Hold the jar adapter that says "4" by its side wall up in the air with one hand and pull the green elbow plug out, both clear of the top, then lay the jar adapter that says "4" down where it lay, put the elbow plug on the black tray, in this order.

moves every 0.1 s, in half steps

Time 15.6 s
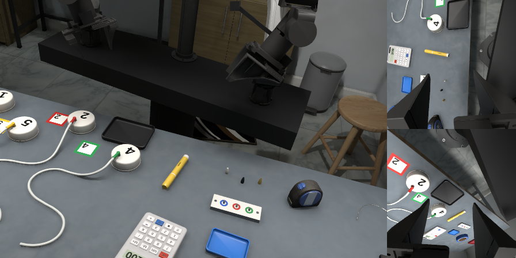C539 R450621471535592485587473541075 L533611442451586487512521597075

hold
R501498494498498498500 L492506491492506499500
R501496484495494497500 L482514477479516495500
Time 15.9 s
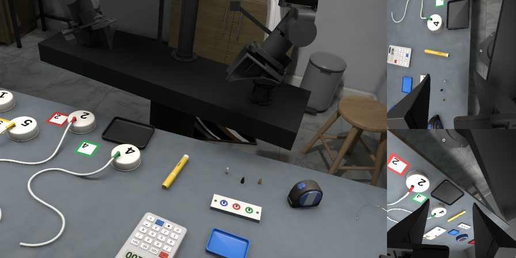C539 R450621471535592485587473541075 L533611442451586487512521597075

R502494475491490493500 L468522467468528493500
R503492469487486492496 L458530464458538493500
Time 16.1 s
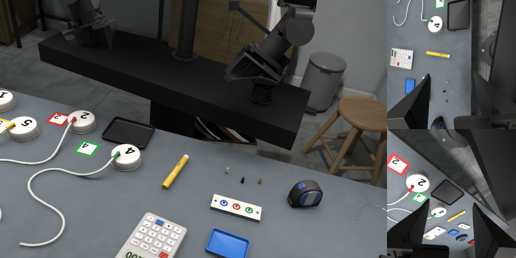C539 R450621471536592485587473541075 L531612441450586486517525595075

R502490465484482490500 L452536463456540491500
R502488461482480489500 L449534462452542492500
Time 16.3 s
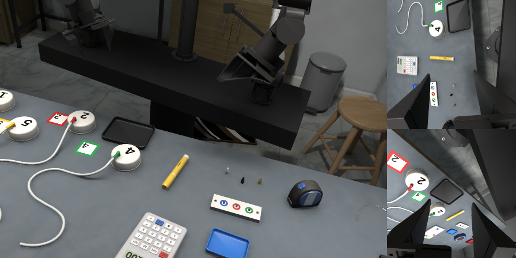C539 R450621470537592485586473544071 L528614440450585485526532591075

R500488462482478489500 L446534464452544490500
R500488462484478488493 L443532463450544490500
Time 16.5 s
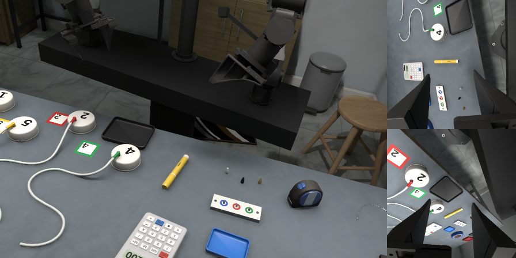C539 R450621469539591484584473547071 L526615439450585483533537587075

R500488464484478488500 L443530463450546490500
R501488465484478488500 L445532462449546488500
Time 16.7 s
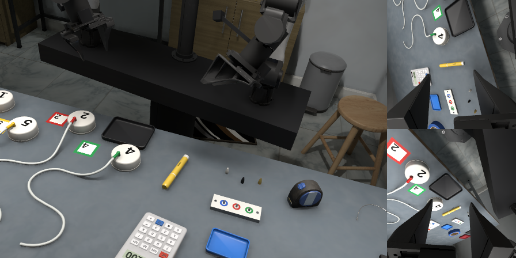C539 R449620467541589483581472551064 L521617438449584480544546577075

R501488467484478488500 L447534462449544488500
R501488469484478488494 L445536460449546488500
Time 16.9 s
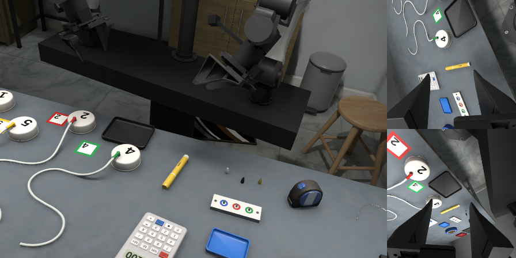C539 R449620466544588483579472555064 L517619436448583478553551568075

R499488470484478488500 L445536462449546486500
R499488472486478488500 L445536462449546486500
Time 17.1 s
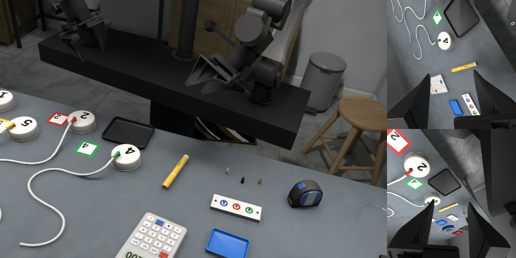C539 R449620465546587482576472559058 L514621435448582476560556558075

R500488476486478488500 L443528459445544487500
R501488480488478490493 L436516454444544489500
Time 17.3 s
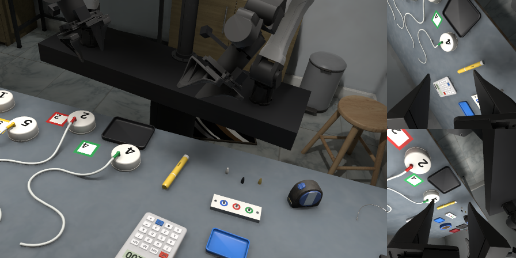C539 R449619463548586482573472562058 L510622433447581474567559546075

R501488484488478490500 L433512452442544489500
R501488484488478490500 L434512454442544489500
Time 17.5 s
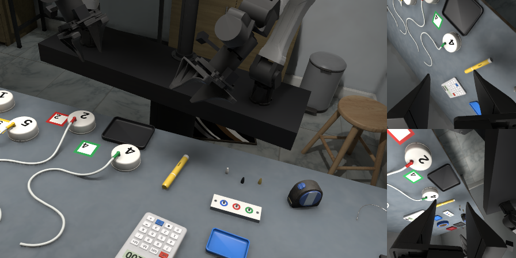C539 R449619462550585481570473566051 L506624431447579471572561534075

R501488482488478490500 L434512454441544487500
R501488480488478488493 L432510454441544487500
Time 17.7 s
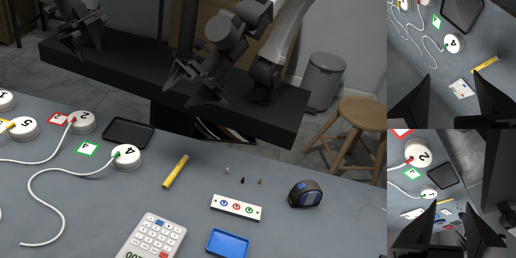C539 R448618462552583482567473569051 L503626430446578469577561521075

R498490478486478488500 L432510454441544487500
R498490478486480488500 L432510454441544487500
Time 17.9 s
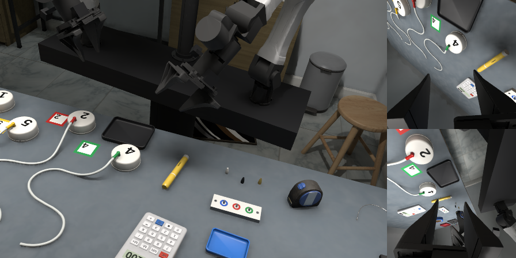C539 R448618460554582482564474572044 L499629429446577467580559507075

R499492480486480488500 L432510456441542487500
R500490478484480488494 L432510458441542485500
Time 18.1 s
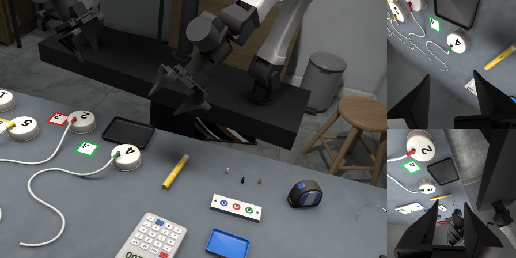C539 R448618460556581481561475575044 L496631428445576464582557494075

R502490477484480488500 L432512458441542485500
R500490476484480488500 L432512458441542485500
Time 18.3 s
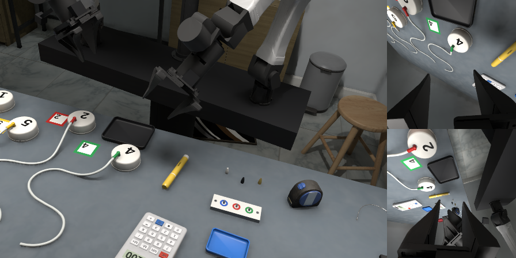C539 R448617459558579481558476578038 L492633427445574462583552481075

R500488474482480489500 L434514456441542485500
R498488474482480489493 L434516456441540483500
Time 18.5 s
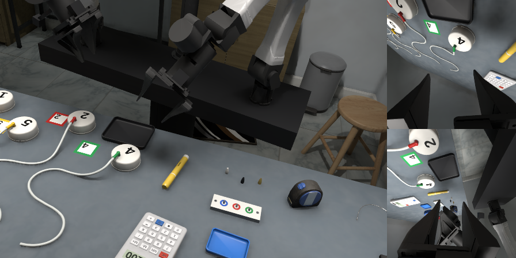C539 R447617457560578481555478581038 L489635425444573460583547469075

R500488474482480489500 L436516456441540483500
R500488476484482488496 L436514456441540483500
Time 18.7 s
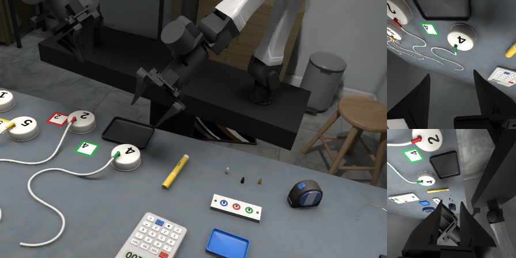C539 R447617456562576480552479583031 L487637424444571458582541460075

R500488476484482488500 L434514458441540483500
R500490476484484490500 L434516458441538483500
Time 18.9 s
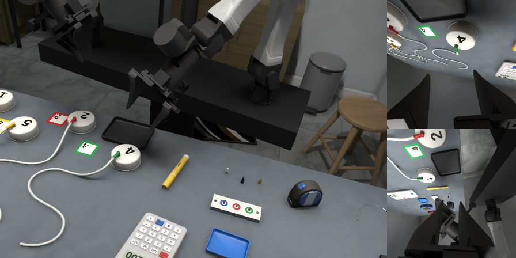C539 R447616455564574480548481586027 L483640423443569456579531447075

R498490478486486490500 L444528467444538481500
R499490480489488492500 L462548480449538476500
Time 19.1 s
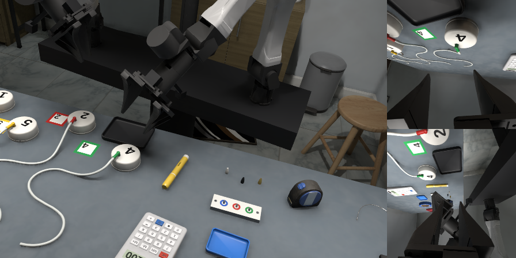C539 R447616454565573480546483587027 L480642421442567454575522438075

R499492482491490493500 L478558489457532474500
R498492486 L491556497466528477500
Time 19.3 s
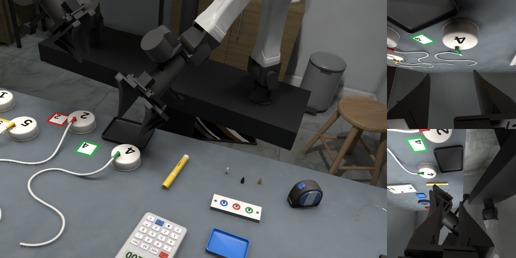C539 R446616453567572480544485589027 L477646421442566452571512430075

R498494490495494495500 L498546500475520482500
L504534501
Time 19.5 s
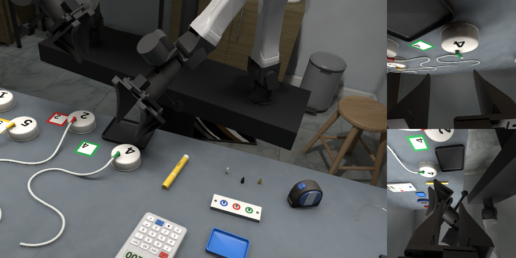C539 R446615452567571480542486589027 L477649421442566452567505426075

hold
L504514497491504495500
